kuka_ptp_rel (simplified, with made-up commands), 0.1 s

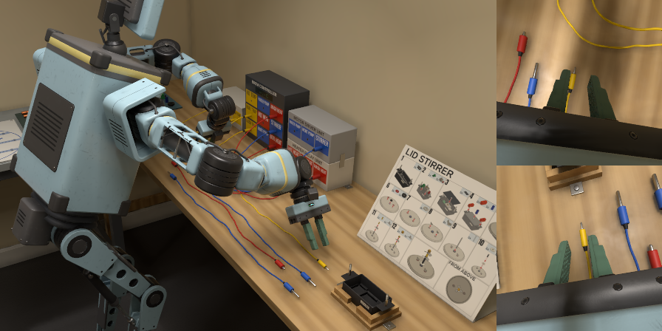R joints 126 98 -123 108 -133 86 -60, 311 -676 59, -9 -60 -80, -99 16 -1, 26. L joints 119 -12 -111 82 -86 101 -7, 416 -22 87, 9 53 -84, 99 -17 0, 26. Torso joints 422. Base. Camera -659 -1529 970, 57 68 -47, 77 -64 0

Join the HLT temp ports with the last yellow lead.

R: PTP_REL {A1 -0.40, A2 -0.05, A3 -0.21, A4 -0.94, A5 -0.07, A6 -1.08, A7 -0.26}
L: PTP_REL {A1 -1.00, A2 -0.56, A3 -0.62, A4 -0.87, A5 -0.40, A6 -0.54, A7 0.27}
